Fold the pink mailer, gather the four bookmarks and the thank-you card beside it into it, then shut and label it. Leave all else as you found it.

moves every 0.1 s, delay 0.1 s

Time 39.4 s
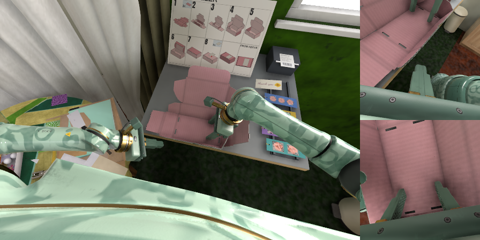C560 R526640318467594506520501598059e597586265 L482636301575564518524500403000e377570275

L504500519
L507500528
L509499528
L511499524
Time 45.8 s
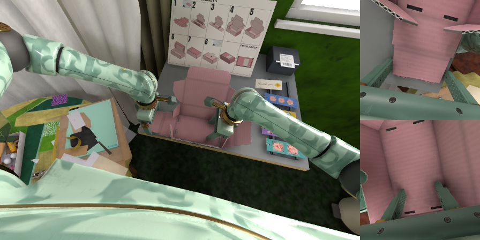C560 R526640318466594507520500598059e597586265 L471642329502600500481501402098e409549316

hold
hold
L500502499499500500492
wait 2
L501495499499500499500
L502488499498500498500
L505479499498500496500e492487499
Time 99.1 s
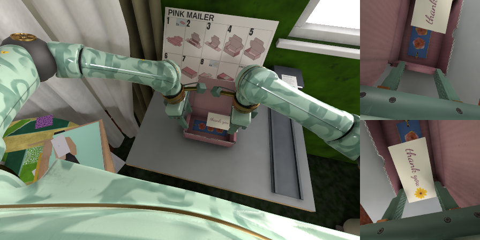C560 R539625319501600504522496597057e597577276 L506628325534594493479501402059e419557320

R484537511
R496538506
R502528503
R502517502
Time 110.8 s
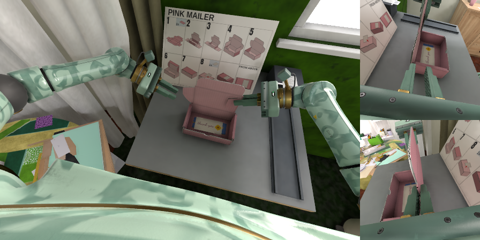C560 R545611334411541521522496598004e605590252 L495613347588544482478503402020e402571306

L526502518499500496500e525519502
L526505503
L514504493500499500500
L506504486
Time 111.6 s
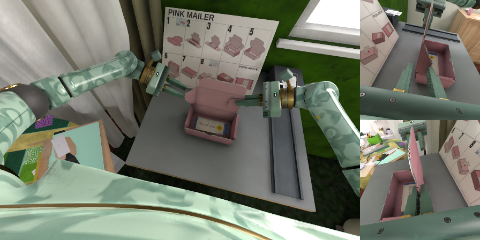C560 R546611334411541522522497597004e605590252 L504614344590541482479504402029e406577304

L515503494
L515502495500500500507
R498502500502500499500 L513502493502500500500
R498503498505500499500 L510503490505499499500
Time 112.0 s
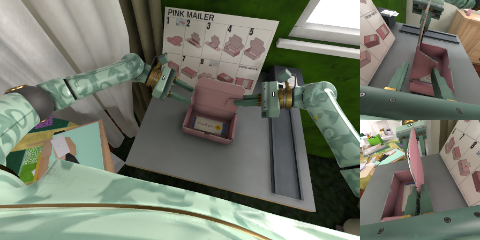C560 R545611333411541522522496598004e605591252 L510614341590541482478505402046e408578304

R498503495509500498500 L506503488509499498500
R498503493514500497500 L503504489513500497496
R497504491517500496500 L502504490516500496500
R497505491518500496500 L500505492517500496500e486505486
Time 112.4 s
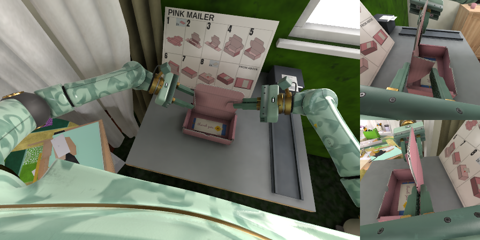C560 R544611330413540529521476595004e605594244 L511615336591540490479524405042e404581300

R497506491518500496500 L499506493518500496500e486505485
R497507491518500496500 L499507493518500495500e488508483
R497508491518500496500 L498507493517500495500e490510481
R497508492516500496500 L499507494516500496500
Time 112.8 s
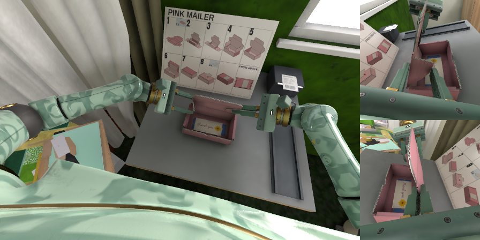C560 R543613326415536540519451585004e602599234 L510617332594535500482550415042e400585293

R498507495510500497500 L500505497510500498500
L500503500503500499504
L496501506
L490497509
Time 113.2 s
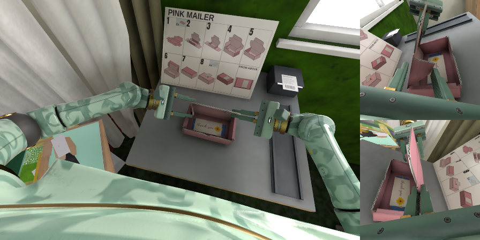C560 R543614324416534543518443580004e601600231 L510618332594534504482558420046e400587290

L479487511499499501500
L472480511498498504500
R500503501500499500500 L482481509495495511500e477462514
L497485506493491517503e487454527
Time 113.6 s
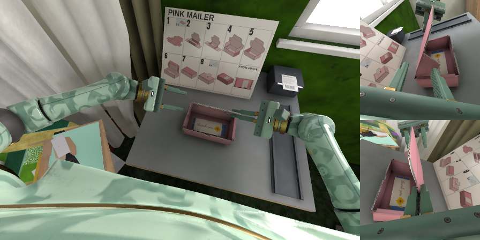C560 R543614324416534543517443580004e601600231 L501610335591541506481553417046e392577293

L504487505492489519500e497459528
L505485505491488521496
L506483505491487522500
L510482504490486525500
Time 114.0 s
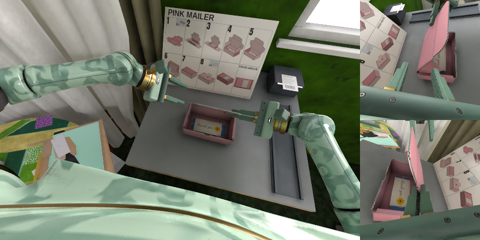C560 R543614324416534543517443580004e601600231 L503603336573567513483536408045e395563305

L515482502489485528500
L525486499490489531500
L537493494492497532500
L545498491492502532500
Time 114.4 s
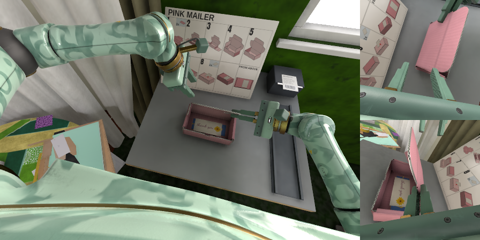C560 R543614324416534542517443580004e601600231 L513597335536593510486516402045e422549323

L546500489493503531500
L540503488495503524500
L531509488497502514500
R500503502 L520510491498501506500
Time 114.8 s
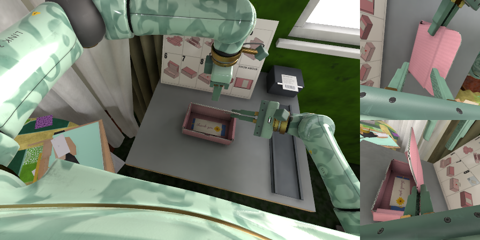C560 R542614324416533542518443580004e600600231 L530598330501600501479501402045e457539324

L509506496
hold
hold
hold
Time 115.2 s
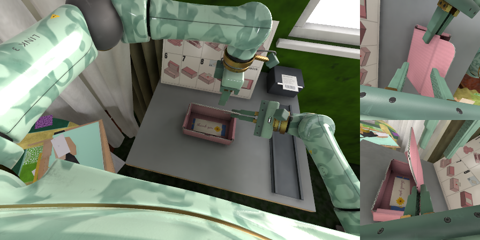C560 R543614324416534542517443580004e601600231 L532599328500600500479500402045e461540324

hold
L501502502
hold
L502502502
hold
L501502502
hold
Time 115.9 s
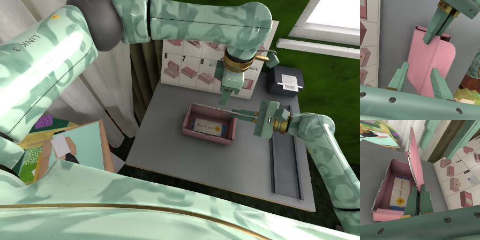C560 R543614324416534542517443580004e601600231 L532599329500600500479500402045e461540324

L499502501
L496505495499501501500
L493508489498502501500
L494511488498502500500
L496514490
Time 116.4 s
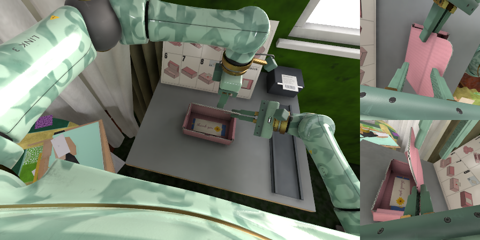C560 R543614324416534542517443580004e601600231 L530601325500600499477499403045e459541324

L498517491
L498519492500500500500
R501501503500501501500 L499519495504500500500
R501502502501501501500 L499519497507500499500
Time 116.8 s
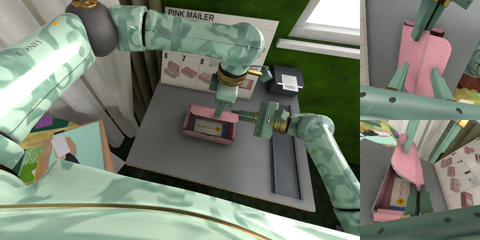C560 R542615324416534542516442580004e600601231 L529607322500600499477499403044e458545324

R501503501503501500500 L500517500510501497500
R500503500505501500500 L500517502513500497500
R500505498508501499500 L500517501516500497500
R499506496511500498500 L499516497517500496490
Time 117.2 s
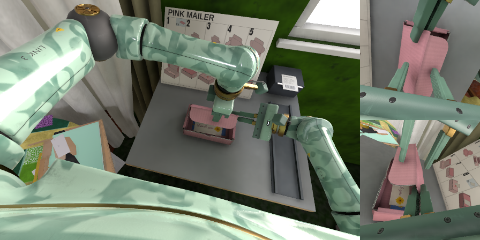C560 R542616323417532545516435574004e598602227 L529612321504599516477517404045e457546324

R498507495512500498500 L499515495516500496500
R497508494512500498500 L499513496515500496500
R497509494513499497500 L500512497515500496500
R497510494514498497500 L500512497515500496500
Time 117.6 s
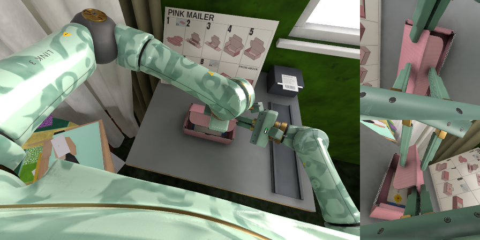C560 R542618321419526552513421560004e592605221 L528618318509592538479539411035e459548323

R497510495514498497500 L500512498515500496500
R497510495513499497500 L500512499515500496500
R497511495513499497500 L501512499515500496500
R497511496513499498500 L501512500514500496500
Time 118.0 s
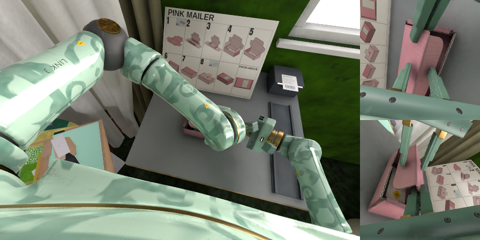C560 R542622319420519557508409542004e585608216 L528622316513581557481559421035e464552321

R497508498508499499500 L502508501509500497500
L501503503502500499500
R498503499 L499501503488500503500
L497500502475499507505
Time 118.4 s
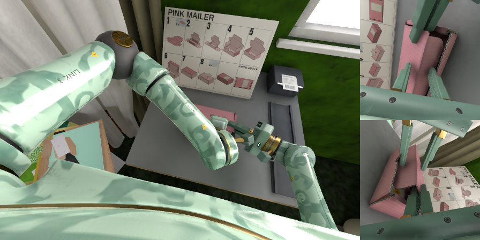C560 R541623318421515559506405532004e582609215 L527625315515577562482564425035e464553320

R499503499499498500500 L495500500470499508500
L493500498469500508515
R500503501 L493499497473500506500
L494498499480500505511
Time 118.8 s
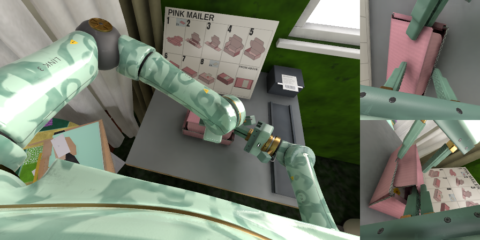C560 R541623318420515558506405532004e583609215 L525624314505597524477525406055e455551323

L497499500489500503500
hold
hold
R501504499499500500514
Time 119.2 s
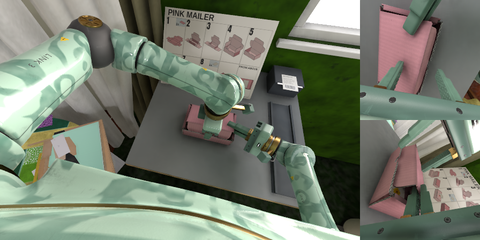C560 R541623318420515558506405532004e583609215 L524623313502599510477511403066e454551323

R503505497
R508504496
R513504496
R522501495500499500497
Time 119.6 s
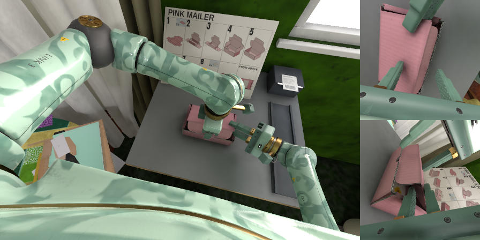C560 R543624316420515558506406532018e584608214 L524623313502599511477511403066e455551323

R531498494500500500500
R540494494499501500500 L500506501
R546489496498502500514 L500510501
R542491506496511498500 L499514500
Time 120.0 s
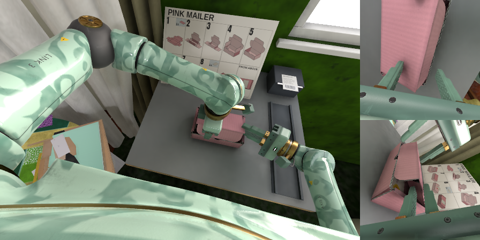C560 R558621314420515559506406533017e593604212 L524624313502599511477511403066e454551323

R534496518493520497500 L499516501
R530498524491524496500 L499515502
R531498526491525495500e500498493 L500513502
R532497526491525495500e499500497 L500511501
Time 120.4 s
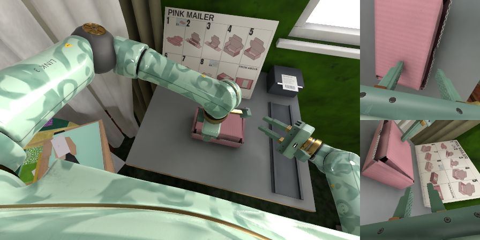C560 R573619321441527576512409541030e595603209 L524628313502599511477511403066e455555323

R531497525492525496500 L500509502
R531497525492526496500 L502507509
R532497525491526495500 L503504516
R532498525491526495500e466517525 L504503522
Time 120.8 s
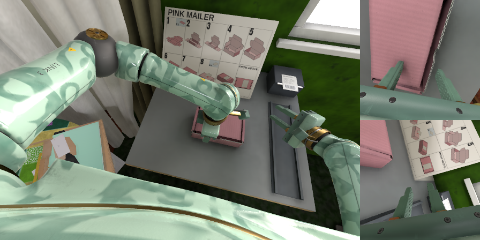C560 R586617331473540587522414546030e591606215 L524630315502599511477511403065e455556322

R532500524493526495500 L506503527499499500500
R530502524500520491500 L507503528
R527505525507513486500 L507504528
R523508525511508484500 L507504527
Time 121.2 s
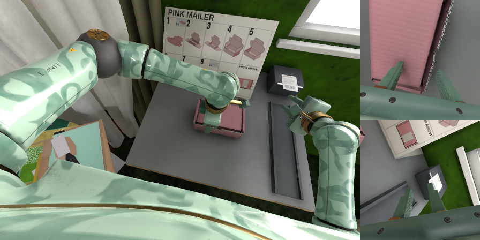C560 R599617341506545589527413542030e580610226 L527630326502599510478510403065e457556322

R519510524513504483500 L506504525
R515510521513502484500 L504504521
R512508516511502487500 L503501517
R507506510506501492500 L500488510
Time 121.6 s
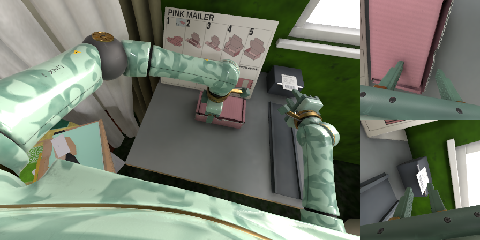C560 R607620350520525595508403524030e579610230 L529630335503599510478511403066e459557321

L495473504500500499500
L486472509497500494500
L479481519494500488500
R499502502 L476492527492501484500
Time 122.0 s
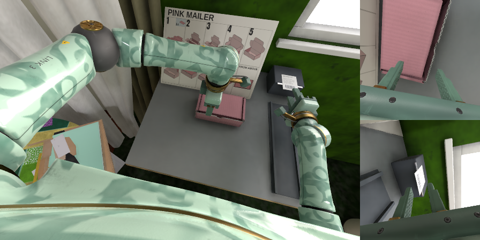C560 R608621351521521595504402521030e579610231 L524620339509599508478510403066e447552324

L477500528492501482500
L481502525493500483500
L485502520495500487500
L491502513497500492500
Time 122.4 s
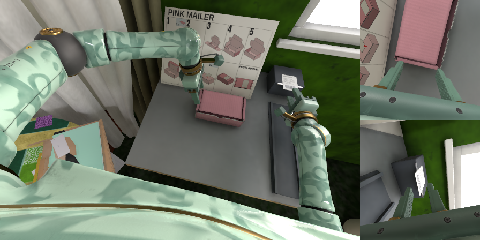C560 R608621351521521595504402521030e579610230 L515618349533594498479505402066e431558322

hold
hold
hold
hold
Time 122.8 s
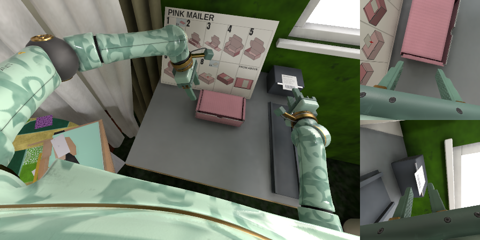C560 R608621351521521595504402521030e579610230 L513618351538593496479505402066e429559322

hold
R500501500
hold
R500502500
hold
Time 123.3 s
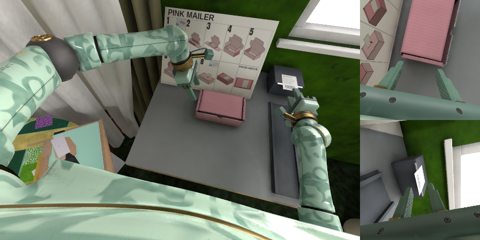C560 R608621351521521595504402521030e579610230 L514618351538593496479505402066e429559322

hold
R504503509 L501502501500500500460
R508505517 L501502501500500500460
R510506520 L500502502500500500460
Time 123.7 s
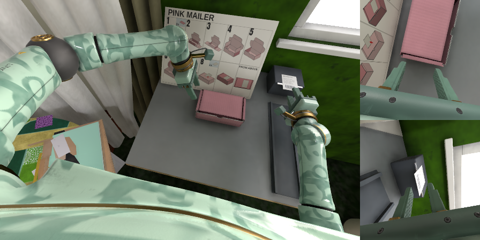C560 R610621354521521595504402521030e580609233 L514618351538593497479505402027e429559322

R509506519 L500502502500500500485
R506505515
R504504511
R501503506
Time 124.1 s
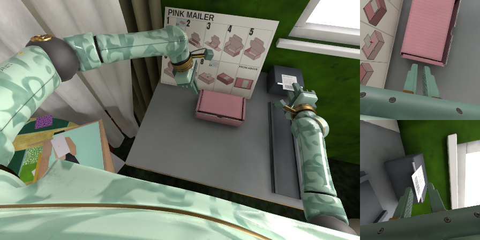C560 R612623361521521595504402520030e583607240 L514618351538593497479505402012e429559322

hold
R500502501
hold
R501502501500500500470
hold
